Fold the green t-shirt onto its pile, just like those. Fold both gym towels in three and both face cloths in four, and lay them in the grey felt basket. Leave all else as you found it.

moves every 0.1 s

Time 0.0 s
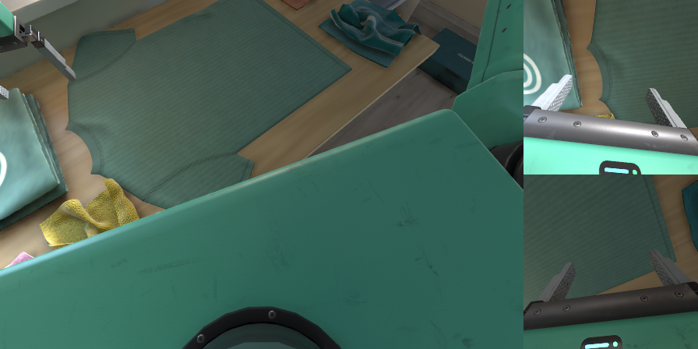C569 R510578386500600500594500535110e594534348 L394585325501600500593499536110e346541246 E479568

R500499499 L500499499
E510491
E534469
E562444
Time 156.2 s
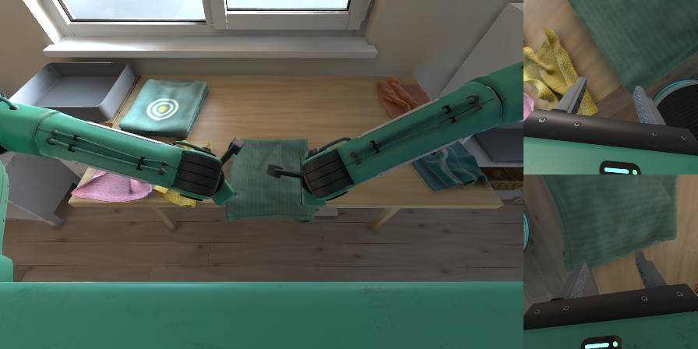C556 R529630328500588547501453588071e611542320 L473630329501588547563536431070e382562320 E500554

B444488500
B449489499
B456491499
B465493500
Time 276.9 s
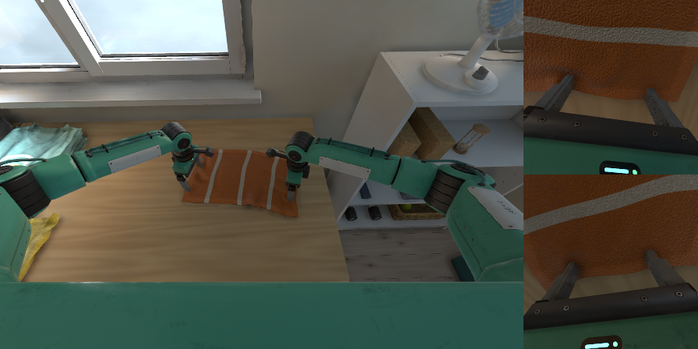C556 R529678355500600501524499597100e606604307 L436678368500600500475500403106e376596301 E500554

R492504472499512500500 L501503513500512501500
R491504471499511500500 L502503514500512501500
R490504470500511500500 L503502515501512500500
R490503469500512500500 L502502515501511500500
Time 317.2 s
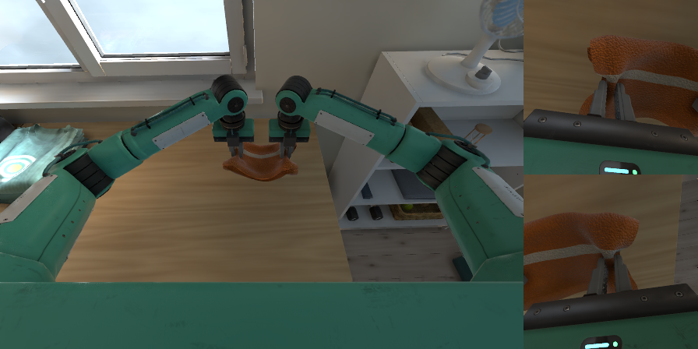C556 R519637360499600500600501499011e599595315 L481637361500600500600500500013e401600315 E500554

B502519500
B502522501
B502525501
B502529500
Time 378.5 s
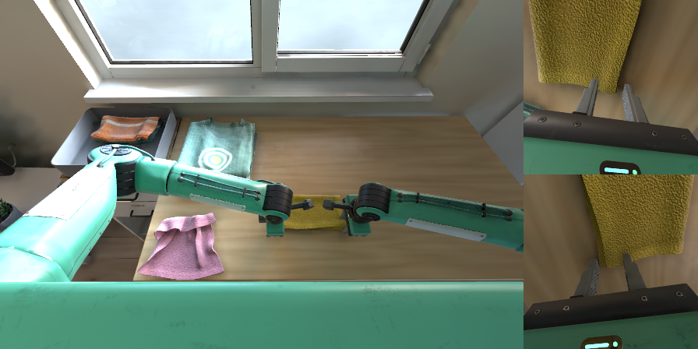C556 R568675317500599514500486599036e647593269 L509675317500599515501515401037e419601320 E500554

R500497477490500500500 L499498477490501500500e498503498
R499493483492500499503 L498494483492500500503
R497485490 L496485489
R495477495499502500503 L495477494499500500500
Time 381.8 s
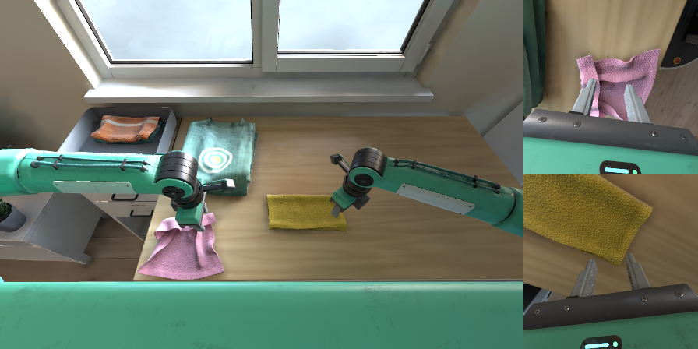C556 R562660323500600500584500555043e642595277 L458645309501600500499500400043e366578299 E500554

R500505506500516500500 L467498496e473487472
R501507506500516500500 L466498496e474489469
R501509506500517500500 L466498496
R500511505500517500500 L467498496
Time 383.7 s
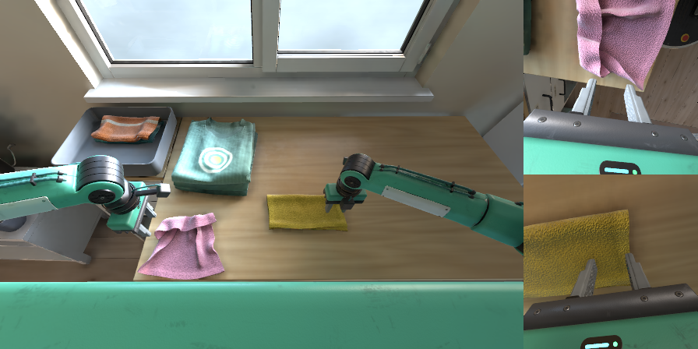C556 R563673330500600499600500501043e638602278 L425644306501600500500500400043e344567266 E500554

hold
hold
R501503499501501500500
R501508500
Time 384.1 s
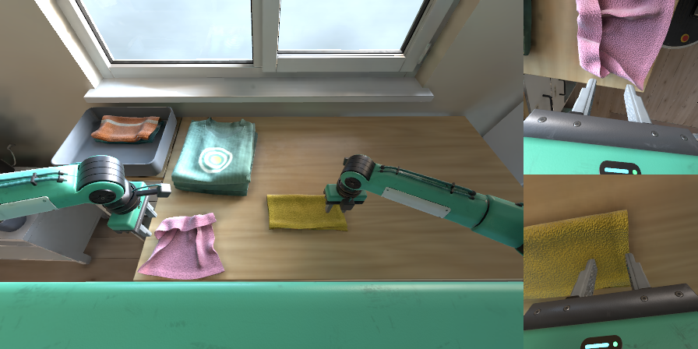C556 R563674330500600500600500500043e638603277 L425644306501600500499500400043e344567266 E500554

R501510500
R500509499
R500508499
R500507499500501500500
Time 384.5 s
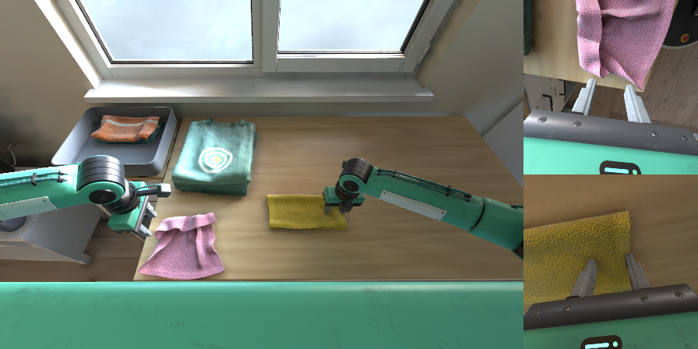C556 R563677330500600500600500499043e638604277 L425644306501600500499500400043e344567267 E500554

hold
R500504499
R500503499
hold
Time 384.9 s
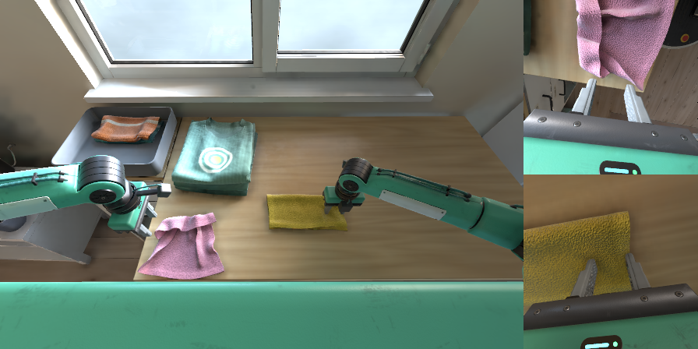C556 R563677330500600500600500499043e637604277 L425644306501600500499500400043e344567267 E500554

R500503499500500500490
R498502499500500500490
R497502499500500500491
R496502499
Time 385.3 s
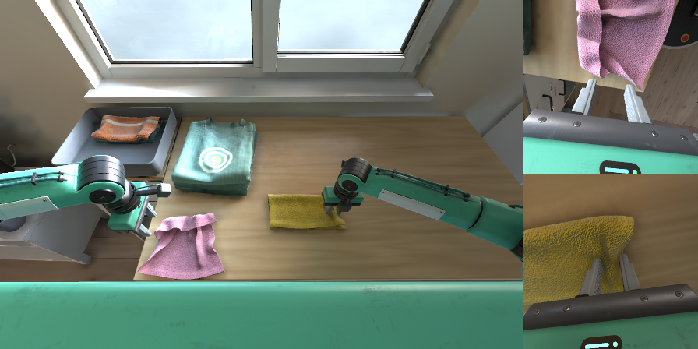C556 R562677330500600500600500499026e637604277 L425644306501600500499500400043e344567266 E500554

R496502498500500500493
R496503498
R496503498500500500492
R495502498
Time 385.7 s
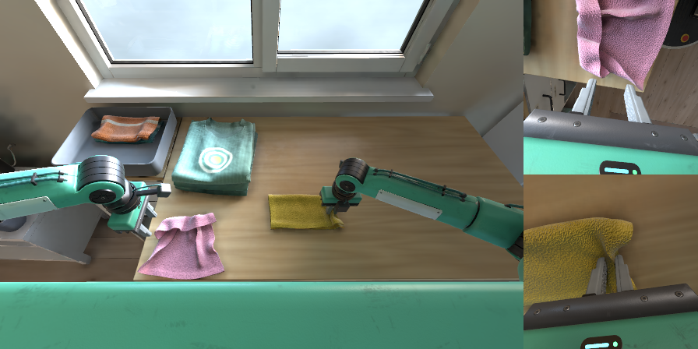C556 R560677330500600501600500499014e636605278 L425644306501600500499500400043e344567267 E500554

R495502499500500500493
R495503499500500500493
R496503498500500500495
R498502498500500500495
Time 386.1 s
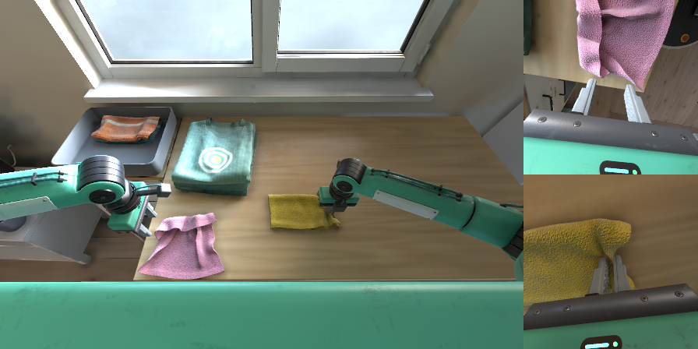C556 R559677330500600501600500499009e635606279 L425644306501600500499500400043e344567266 E500554

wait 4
R499501498499500500500
R498499498499500499500
R497496499500500498500
R496493499500500497500
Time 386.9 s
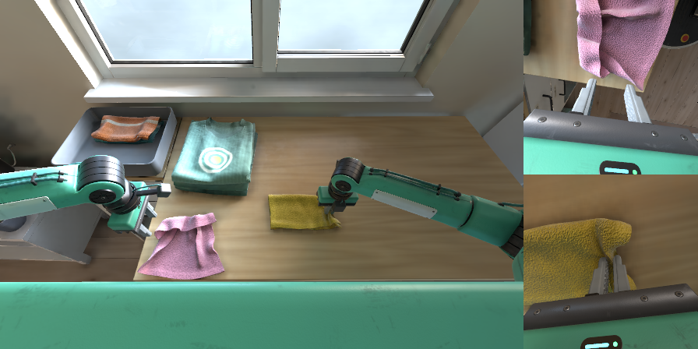C556 R558676330502600500600498499008e634606280 L425644306501600500499500400043e344567266 E500554

R494488499500500495500
R492484499500500494500
R490482499500500493500
R487481499500500493500
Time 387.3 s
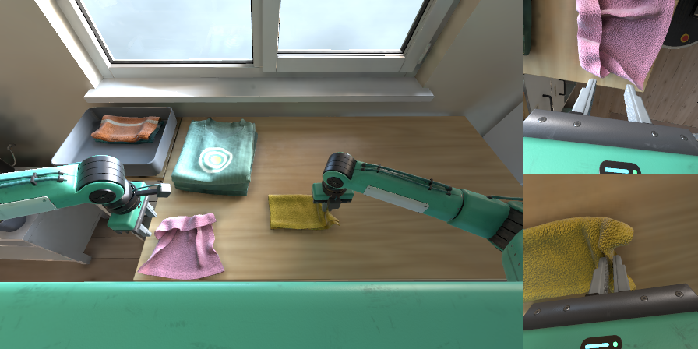C556 R554670330510599500599490499008e630606285 L425644306501600500499500400043e344567266 E500554

R484481499500500492500
R482482499500500491500
R481484499500500492500e474500524
R480487499500500492500e473494527
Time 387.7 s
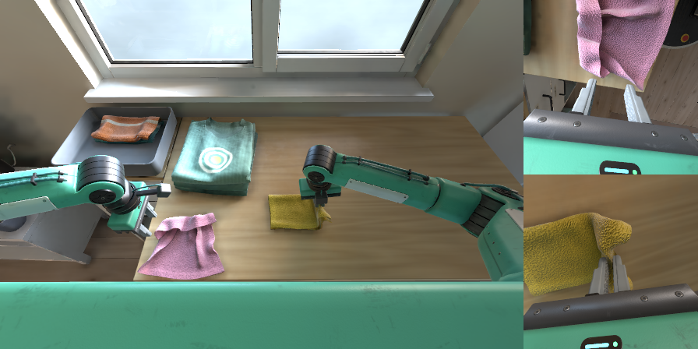C556 R547662330522598500598478499008e621607295 L425644306501600500499500400043e344567266 E500554

R479490499499499491500e471491529
R478493499499499491500e470489529
R477496499500500492500e469488528
R478498499500500492500e468489525
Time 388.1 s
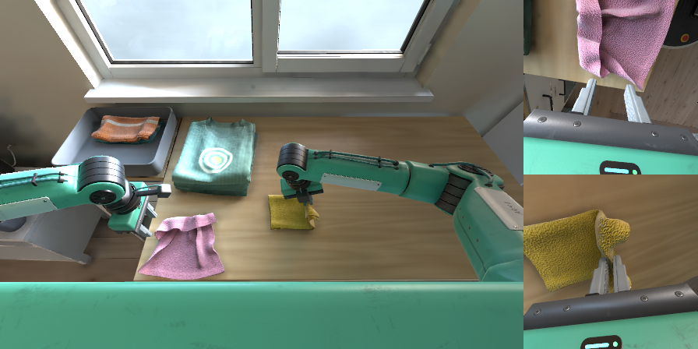C556 R537659330535594499594465500008e608603307 L425644305501600500499500400043e344567266 E500554

R479501499500500492500e467488523
R479505498500500492500e466488521
R480508498500500492500e466489519
R482510499500500493500e466491516
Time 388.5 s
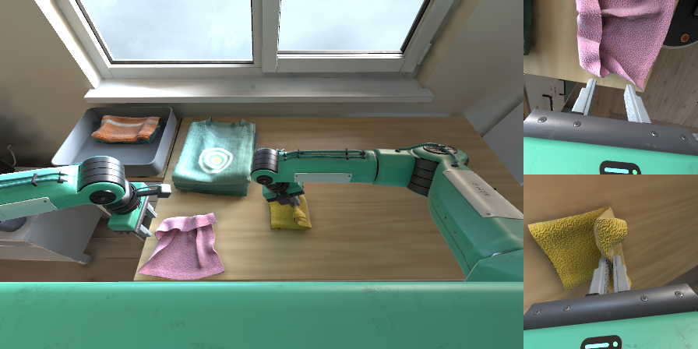C556 R527662330546589499589454500008e592598317 L425644305501600500499500400043e344567266 E500554

R484511499500500493500e467492513
R486513499500500493500e467492511
R490513499500500493500e469491510
R493512499500500494500e473492508
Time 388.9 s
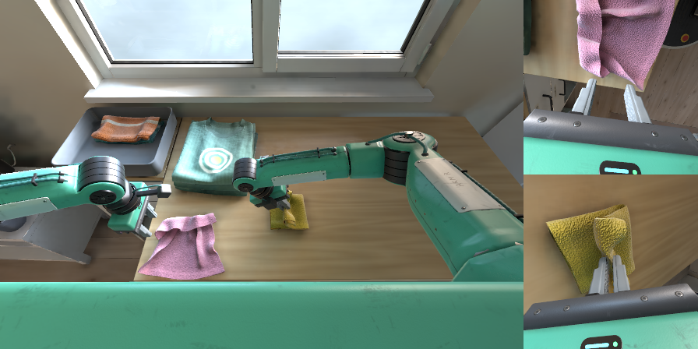C556 R521667330556583499583444500008e579594322 L425644305501600500499500400043e344567266 E500554

R494510499500500495500e478494505
R496508499500500497500e483496503
R498505499500500498500e488495503
R500503499e491495503
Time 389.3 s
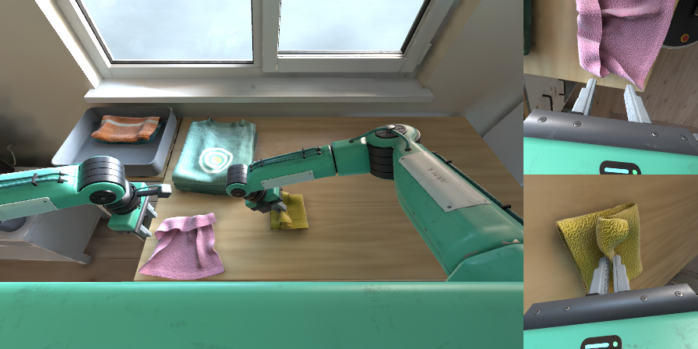C556 R519671330561579499579439500008e571591324 L425644305501600500499500400043e344567266 E500554

hold
hold
hold
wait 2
R502500500
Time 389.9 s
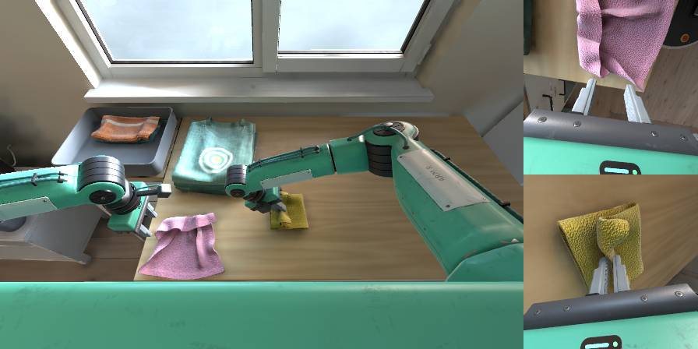C556 R519672330561579499579439500008e570591325 L425644305501600500499500400043e344567266 E500554

hold
hold
hold
R502499499501499499500e496496502
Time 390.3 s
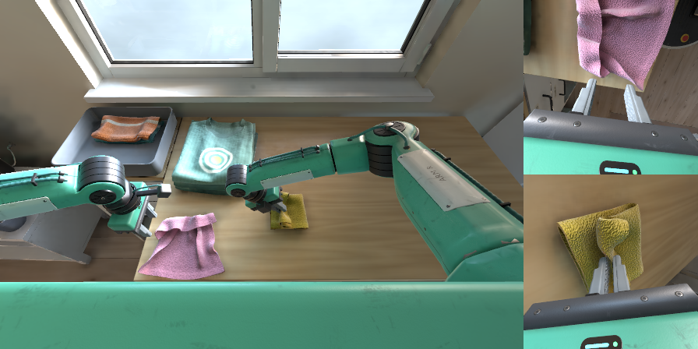C556 R519672330561579499579439500008e571591325 L425644305501600500499500400043e344567266 E500554

R503499499501499498510e494492503
R501499499501499500506e495491503
R500499499500500502515e498491503
R500498499500500503500
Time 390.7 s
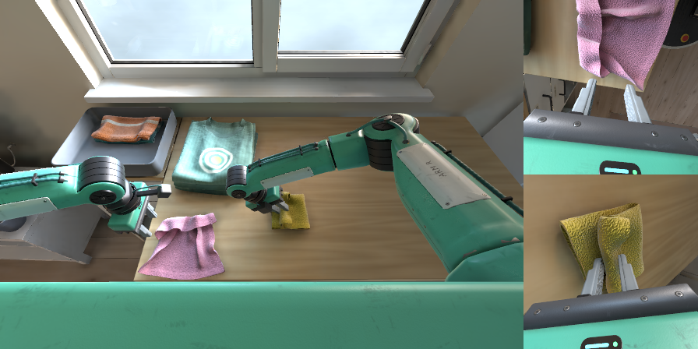C556 R519672330561579500579439500023e569587326 L425644305501600500499500400043e344567266 E500554

R499498499500500504514
R498498499500500507500
R497498499500500510500
R498499499500500508500
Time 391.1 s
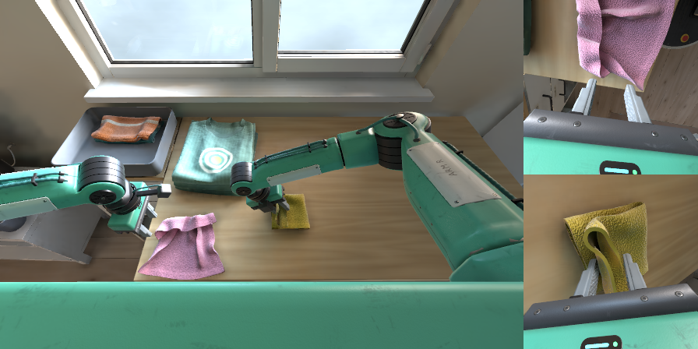C556 R518671330552585500585448500037e574586326 L425644305501600500499500400043e344567266 E500554

R500500499500500505500
R499501499500500505500
R499501499500500507500
R498502499500500510500
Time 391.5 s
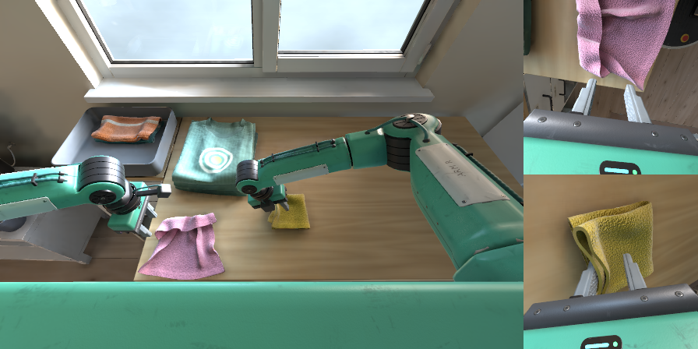C556 R517672330543591500591457500037e579586325 L425644305501600500499500400043e344567266 E500554

R495502499500500512500
R493502500500500513500
R491502500500500514500
R488501499500500514500e515504495
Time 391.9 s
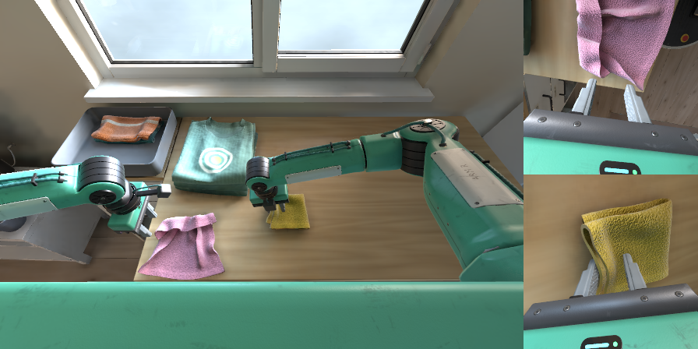C556 R514673330526597500597474500037e587588323 L425644305501600500499500400043e344567266 E500554

R485501498500500514500e511503496
R480501499500500513500
R476500499500500512500
R480494499500500510500
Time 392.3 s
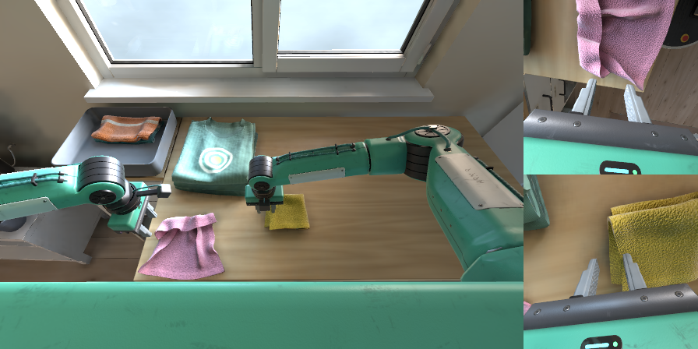C556 R503673330505600500600495500037e589590321 L425644305501600500499500400043e344567266 E500554

R487488498500500506503
R493481496
R495476495
R497476494
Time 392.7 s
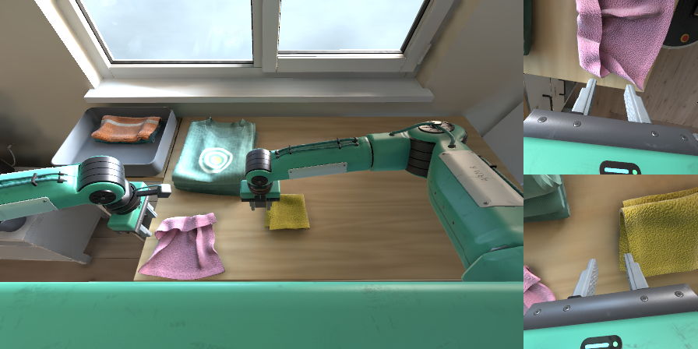C556 R500664328501600500600499500040e590588322 L425644305501600500500500400043e344567266 E500554

R498478493e500488504
R500483492
R500487493500500500503
R500491494
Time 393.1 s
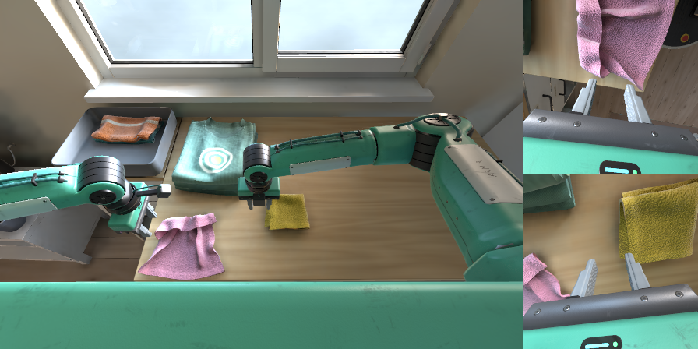C556 R499658326501600500600499500042e590584323 L425644305501600500499500400043e344567266 E500554

R501494496
hold
hold
R501499499
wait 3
B499503500
